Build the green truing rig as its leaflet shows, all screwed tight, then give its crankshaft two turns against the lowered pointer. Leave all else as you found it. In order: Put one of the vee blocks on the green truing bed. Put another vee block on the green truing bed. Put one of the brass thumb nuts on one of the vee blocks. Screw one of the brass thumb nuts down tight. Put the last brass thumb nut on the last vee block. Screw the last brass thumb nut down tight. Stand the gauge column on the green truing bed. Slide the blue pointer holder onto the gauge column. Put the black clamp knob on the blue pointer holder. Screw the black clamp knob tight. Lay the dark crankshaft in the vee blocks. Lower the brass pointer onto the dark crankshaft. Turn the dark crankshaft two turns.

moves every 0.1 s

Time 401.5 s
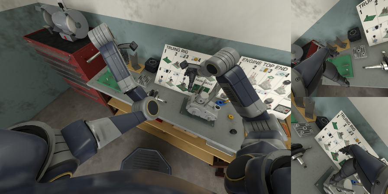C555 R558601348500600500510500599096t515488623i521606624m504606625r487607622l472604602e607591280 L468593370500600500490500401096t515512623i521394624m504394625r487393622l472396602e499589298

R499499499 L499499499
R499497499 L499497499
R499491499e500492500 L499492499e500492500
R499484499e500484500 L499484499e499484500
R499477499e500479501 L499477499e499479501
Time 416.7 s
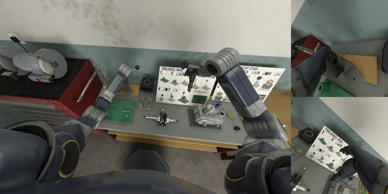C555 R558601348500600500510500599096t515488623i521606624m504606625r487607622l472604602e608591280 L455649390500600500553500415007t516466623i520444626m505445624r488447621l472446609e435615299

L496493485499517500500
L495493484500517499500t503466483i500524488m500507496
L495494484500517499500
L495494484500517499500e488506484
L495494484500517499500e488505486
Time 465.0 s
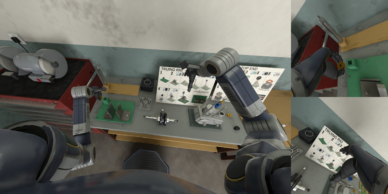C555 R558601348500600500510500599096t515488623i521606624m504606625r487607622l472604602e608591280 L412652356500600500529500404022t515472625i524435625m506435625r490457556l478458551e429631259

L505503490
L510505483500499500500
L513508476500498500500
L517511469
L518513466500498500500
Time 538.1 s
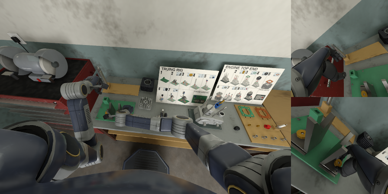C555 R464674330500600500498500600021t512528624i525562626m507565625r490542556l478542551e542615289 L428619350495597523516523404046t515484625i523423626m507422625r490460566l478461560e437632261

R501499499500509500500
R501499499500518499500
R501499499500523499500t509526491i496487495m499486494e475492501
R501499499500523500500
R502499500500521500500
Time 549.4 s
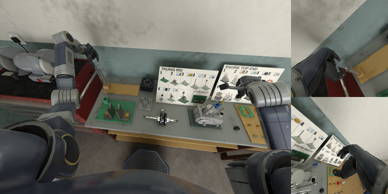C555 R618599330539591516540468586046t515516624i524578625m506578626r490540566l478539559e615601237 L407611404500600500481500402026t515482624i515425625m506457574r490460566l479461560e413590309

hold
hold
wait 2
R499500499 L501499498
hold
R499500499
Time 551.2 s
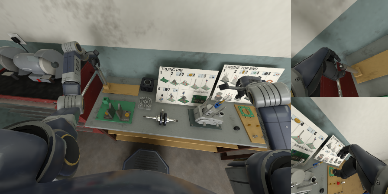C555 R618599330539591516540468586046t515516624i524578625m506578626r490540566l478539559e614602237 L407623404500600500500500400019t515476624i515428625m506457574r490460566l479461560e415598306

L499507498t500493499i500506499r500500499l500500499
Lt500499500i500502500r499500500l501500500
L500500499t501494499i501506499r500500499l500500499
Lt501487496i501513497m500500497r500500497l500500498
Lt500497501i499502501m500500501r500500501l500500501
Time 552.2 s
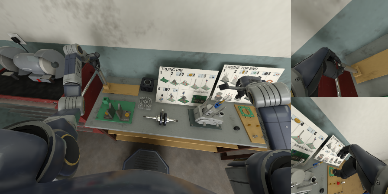C555 R618599330539591516540468586046t515516624i524578625m506578626r490540566l478539559e614602237 L407625404500600500500500400003t515466623i516439624m506457572r490460564l479461557e416599306

Li505527488m500500497r500500497l501500497
Lt503472488m500500497
Lm500500497r500500497l500500498
Li505527487m500500497r500500497l500500498
hold
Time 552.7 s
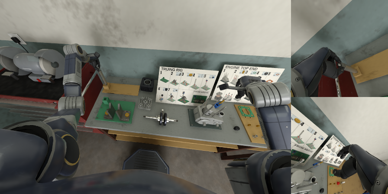C555 R618599330539591516540468586046t515516624i524578625m506578626r490540566l478539559e614602237 L407625404500600500500500400003t515466623i516439624m506457567r490460559l479461554e416599306

L500497499m500500497r500499498l500499498
L500494499
L500488499
L500481499m500499498r499499499l500499499
L500472499
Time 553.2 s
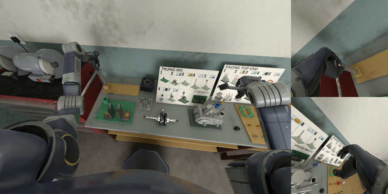C555 R618599329539591516540468586046t515516624i524578625m506578626r490540566l478539559e615601236 L407622403500600499499499400003t515466624i516439624m506457564r490459557l479460551e415598306

L500464498
L501458498m500499500r500498499l500499500e494480508
L502457497500501500500e494479507
L501459493500502500500e495482506
L502463488500502500500e496488502
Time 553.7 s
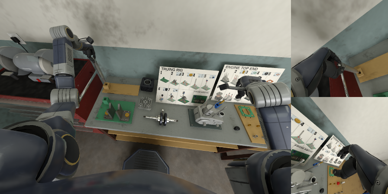C555 R618599329539591516540468586046t515516624i524578625m506578626r490540566l478539559e615601237 L407602403500600500498500400004t515466624i516439624m506455563r490457556l478458551e412589309

L504471480500502500500e495496498
L506478474500502500500e495504494
L507488466499502500500e495514488
L509496460499503500500e496521484
L510504455499503500500e497527479
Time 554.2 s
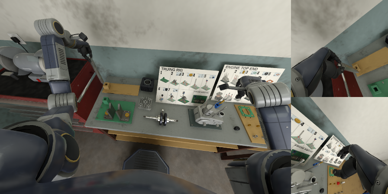C555 R618599329539591516540468586046t515516624i524578625m506578626r490540566l478539559e615602237 L410594388500600500494500400004t515466624i516439624m506455563r490457556l478458551e409594304

L510509453499502499500e499530476
L510513455499502499500e502529475
L509514461499502500500e504526477
L507514469499502500500e505522480
L505513476e505518483
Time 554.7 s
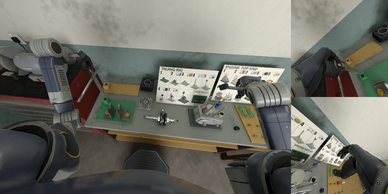C555 R618599330539591516540468586046t515516624i524578625m506578626r490540566l478539559e615602237 L415602366500600500490500400004t515466624i516439624m506455563r490457556l478458551e411610291

L504510483e504513487
L502507489
L501505494
L501502498500501500500
L500499499
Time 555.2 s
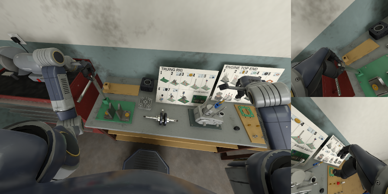C555 R618599330539591516540468586046t515516624i524578625m506578626r490540566l478539559e615602237 L416607361500600500490500401004t515466624i516439624m506455563r490457556l478458551e413614287

hold
hold
hold
L501498498500499500500
L501499498500498500500
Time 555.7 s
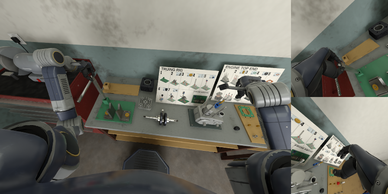C555 R618599330539591516540468586046t515516624i524578625m506578626r490540566l478539559e615602237 L416608361500600500490500401004t515466624i516439624m506455563r490457556l478458551e413615286

L501499498500498500500
L501499498500498500500
L501499498501497500500
L501499498501497500500
L500499498500498500500
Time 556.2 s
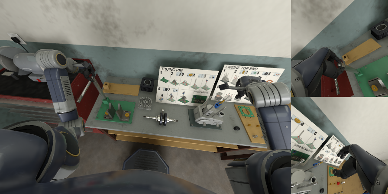C555 R618599330539591516540468586046t515516624i524578625m506578626r490540566l478539559e615602237 L416609361500600500495500400004t515466624i516439624m506455563r490457556l478458551e414616285

L500498498500498500500
L500499498
L501500499
L500501499
L500502499
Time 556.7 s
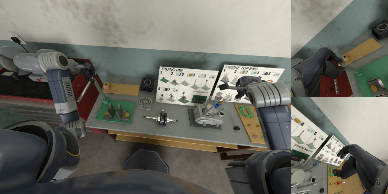C555 R618599330539591516540468586046t515516624i524578625m506578626r490540566l478539559e615602237 L417611361500600500496500400004t515466624i516439624m506455563r490457556l478458551e415617284

L500502498
L500502498
L500502498
L501502498
L501501499
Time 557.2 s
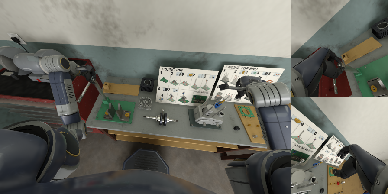C555 R618599330539591516540468586046t515516624i524578625m506578626r490540566l478539559e615602237 L417614361500600500497500400004t515466624i516439624m506455563r490457556l478458551e416619283

L500501499
L500502498
L500502498
L500502498
L500502499
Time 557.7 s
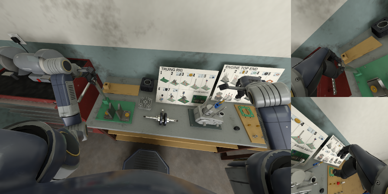C555 R618599330539591516540468586046t515516624i524578625m506578626r490540566l478539559e615602237 L417617361500600500496500400004t515466624i516439624m506455563r490457556l478458551e417620281

L500501499
L501501498
L501502498
L500502498
L500502499
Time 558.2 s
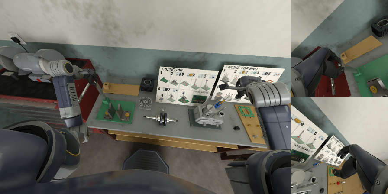C555 R618599330539591516540468586046t515516624i524578625m506578626r490540566l478539559e615602237 L417619361500600500497500400004t515466624i516439624m506455563r490457556l478458551e418621280

L500502499
L500502499
L500501498
L501500498
hold
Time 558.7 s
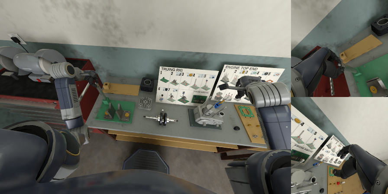C555 R618599330539591516540468586046t515516624i524578625m506578626r490540566l478539559e615602237 L417622361500600500497500400004t515466624i516439624m506455563r490457556l478458551e419622278

hold
hold
L500497499
L500499500
L500501500
L500502499
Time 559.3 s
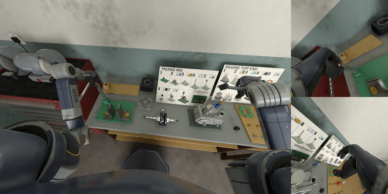C555 R618599330539591516540468586046t515516624i524578625m506578626r490540566l478539559e615602237 L417623361500600500496500400004t515466624i516439624m506455563r490457556l478458551e420622278

L500502498
L500502498
hold
L501500499
hold
L500500499
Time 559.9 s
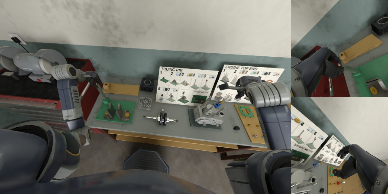C555 R618599330539591516540468586046t515516624i524578625m506578626r490540566l478539559e614602237 L417624362500600500497500400004t515466624i516439624m506455563r490457556l478458551e420623278

hold
L500497499
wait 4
L500497499
hold
hold
hold
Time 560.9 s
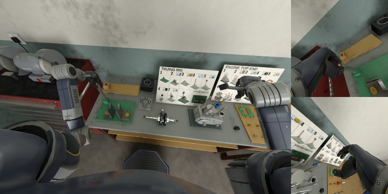C555 R618599330539591516540468586046t515516624i524578625m506578626r490540566l478539559e615602237 L417624362500600500497500400004t515466624i516439624m506455563r490457556l478458551e420623278

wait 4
L500500498t502482494i503517494
L500501498t500497499i500503499
L500502498t500501500i500499500
L500502499t500502500i500498500
Lt500503500i500497500
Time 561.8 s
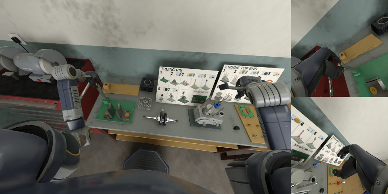C555 R618599330539591516540468586046t515516624i524578625m506578626r490540566l478539559e614602238 L416625362500600500497500400007t515468624i515437625m506455563r490457556l478458551e420623278

Lt500507500i500494500m500501502r500501501l500501501
Lt501507500i500494500m500499504r500500503l500500503
Li500497500m500500506r500501504l500501503
Lm500500506r500502507l501502506
Li500500501l501501503
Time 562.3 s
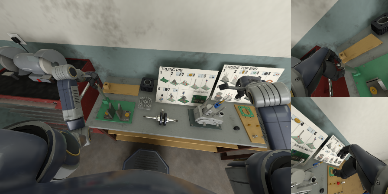C555 R618599330539591516540468586046t515516624i524578625m506578626r490540566l478539559e614602238 L417625362500600500496500400018t515476624i515431625m506455569r490459561l478460555e420623278

Lr500501505l500500503
Lm500500502r500500502l500500502
Lr500500502l500501503
R501501498 L500498499t500506501i500494500m500500502l501501502
R505505497499499501500 L500495499
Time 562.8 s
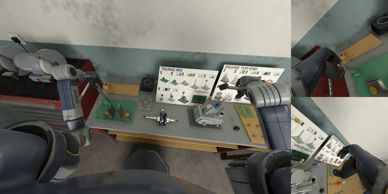C555 R618599330539591516540468586046t515516624i524578625m506578626r490540566l478539559e614602237 L417625362500600500497500400020t515477624i516430626m507456572r490460566l478461560e420623278

R510511495498498504500t500499500 L500490498m500500501
R517518491497497506500 L501485497501499500500m500501502
R523525488496496509500 L503483495502498500500t500503500i500497500
R529531486495494511500 L507485492504497501500
R532535484494493512500e493502478 L511490487506495501500
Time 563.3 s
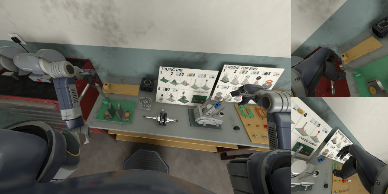C555 R628611325525596511537480591047t515515624i524578625m506578626r490540566l478539559e610605227 L418618360500600503500503400029t515483625i515423626m507457575r490460566l479461560e420622279

R533536484494494512500e497498483 L515498482509493501500
R533536484494494511500 L516503480510492501500
R533536484495494510500 L516504482510492501500
R532536485496495509500 L513504485508493501500
R531536485497497506500 L508503489505496501500
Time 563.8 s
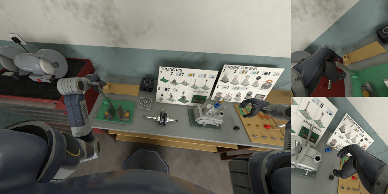C555 R645632317504600502529497596047t515515624i524578625m506578626r490540566l478539559e609605223 L426618352496598520513521403030t515484625i515422626m507457575r490460566l479461560e433631265

R529536485498498503500 L504502494503498500500
R528535484
R527534485500500500500e499502502
R524533487 L499500499
R519530489
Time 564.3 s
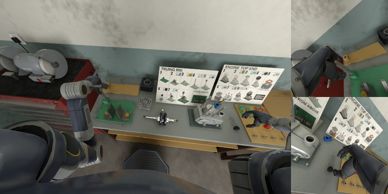C555 R661652309500600500527500596047t515515624i524578625m506578626r490540566l478539559e608607224 L428619350495597523515523404030t515484625i515422626m507457575r490460566l479461560e436632261

R511526493
R506519496
R502512498
R499506499
hold
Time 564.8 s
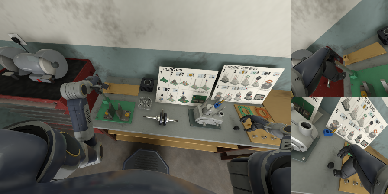C555 R665662307500600500527500596047t515515624i524578625m506578626r490540566l478539559e607609226 L428619350495597523515523404030t515484625i515422626m507457575r490460566l479461560e436632261

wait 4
R499498499 L498500499
hold
L498500499
hold
hold
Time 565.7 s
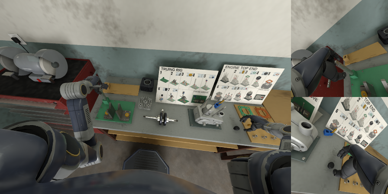C555 R665662307500600500527500596047t515515624i524578625m506578626r490540566l478539559e606609226 L427619350495597523515523404030t515484625i515422626m507457575r490460566l479461560e436632261

R499501499
R499505499
R498511499
R498516499t500504500i500496500m500496500
R499519500t501505499i500498500m500497499
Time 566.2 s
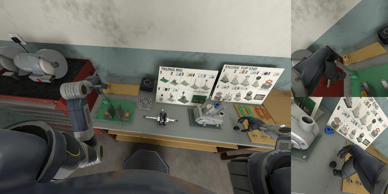C555 R665668307500600500527500596044t515517624i524576625m506576626r490540566l478539559e605610227 L427619350495597523515523404030t515484625i515422626m507457575r490460566l479461560e436632261

R499520500t500503500i500498500m500497500e499502505
R499518499t500504500i500498500m500498500
R499514499t501509499i500495500m500495499r500500498l501500498
R499510499t500502500i500499500m500498500r500499500l501500500
R499506499t500497500m500501500r500500501
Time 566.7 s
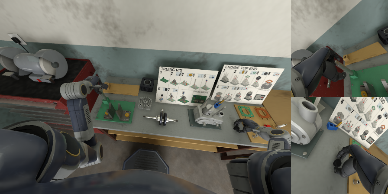C555 R665677307500600500527500596033t515524624i524573625m506572625r490540565l479539559e604612230 L427619350495597523515523404030t515484625i515422626m507457575r490460566l479461560e436632261

Rr500500501l500500501
hold
R499499499t500504500i500496500m500496500
hold
Rt500505500i500496500m500495500
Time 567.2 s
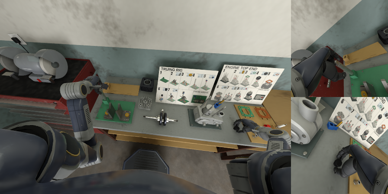C555 R665677307500600500527500596031t515524624i524570625m506570625r490540566l479539559e604612230 L427619350495597523515523404030t515484625i515422626m507457575r490460566l479461560e436632261

Rt500504500i500496500m500495500
Rt500503500i500496500m500495500
Rt500503500i500496500m500495500
Rt500499500i500495500m501500500
Ri500495500
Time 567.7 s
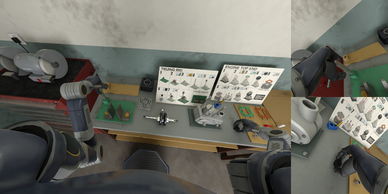C555 R665677307500600500527500596025t515525624i524564625m506566626r490540566l479539559e604612230 L427619350495597523515523404030t515484625i515422626m507457575r490460566l479461560e436632261

Ri500495500
Rt500507499i500499499m500496499
Rt501512498i499499499m499494498r500500497l500500497
Rt501510498m499496499
Ri499497499m500496499r500500497
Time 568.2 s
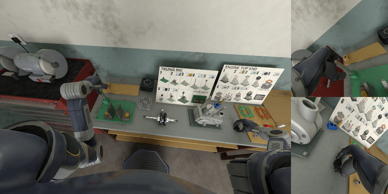C555 R665677307500600500527500596022t515527624i524564625m506565625r490540563l479539557e604612230 L427619350495597523515523404030t515484625i515422626m507457575r490460566l479461560e436632261

Rt501509498i499495499m500495499r500500497l501501498
Rt500510498m500494498r500500497l501501498
Rt500511498i499494499m500493498r500500497l501501498
Rt500512497r500500497l500500498
Rl500500498
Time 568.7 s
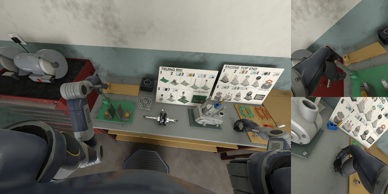C555 R665677307500600500527500596022t515527624i523564626m507565626r490540559l479540554e604612230 L427619350495597523515523404030t515484625i515422626m507457575r490460566l479461560e436632261

Rr500501497l500500498 Lt500503501i500496501m499500504
Rl500501498 Lt500512501i502486501m499495522
Lt500521500i505478500m498472543
Lt500523498i506479498m499448543
Rr499501499l500501499 Lt500517497i506486497m500449526
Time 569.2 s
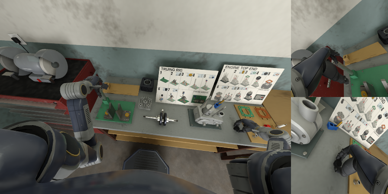C555 R665677307500600500527500596022t515527624i523564626m507565626r490541557l478541551e604612230 L427619350495597523515523404083t515507625i521398626m504420623r490460566l479461560e436632261

Lm503464507
Lm502483501
Rr500502500 Lm501492500
hold
R499496499
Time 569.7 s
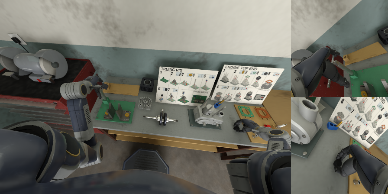C555 R665677307500600500527500596022t515527624i523564626m507565626r490543556l478542551e604612230 L427619350495597523515523404096t515512623i523398626m506394626r490460566l479461560e436632261

R499491500
R498483501500501500500
R496476502t501513497i500494498m499492497
R492469506500503500500
R487465511500506500500e503496492
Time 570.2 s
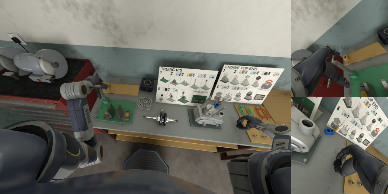C555 R662665310500600500531500595021t515527624i524563625m506564626r490543556l478542551e605611227 L427619350495597523515523404096t515512623i523398626m506394625r490460566l479461560e436632261

R481463517500508500500t501515496i499494498e503496494
R477463520500510500500e503497499
R475463521500511500500
R474464520500511501500
R472467513500511501500
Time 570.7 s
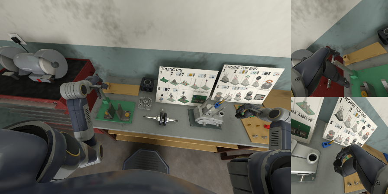C555 R649645320500600500548500587021t515527624i524563625m506564626r490543556l478542551e606609227 L427619350495597523515523404096t515512623i523398626m506394625r490460566l479461560e436632262

R469472503500512500500
R464477493500512500500
R462481484500511500500e487510491
R465486481500509500500e486509489
R470490482500508501500
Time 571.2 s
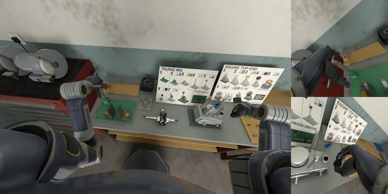C555 R631634315501600501565499576021t515527624i524563625m506564626r490543556l478542551e601614224 L427619350495597523515523404096t515512623i523398626m506394625r490460566l479461560e436632262

R478493486500506501500
R486496491499503501500
R494499496499501501500
R498500498
hold
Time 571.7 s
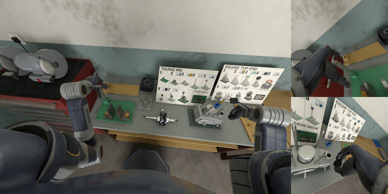C555 R626633311500600500569500573021t515527624i524563625m506564626r490543556l478542551e597616222 L427619350495597523515523404096t515512623i523398626m506394625r490460566l479461560e436632261

Rt500515496m500491496
hold
hold
R500500499
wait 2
R499500499
hold
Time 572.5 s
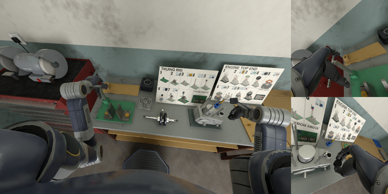C555 R626633311500600500569500573021t515527624i524563625m506564625r490543556l478542551e597617222 L427619350495597523515523404096t515512623i523398626m506394625r490460566l479461560e436632261

hold
B500498500
B500494500
B500487500
B500480500
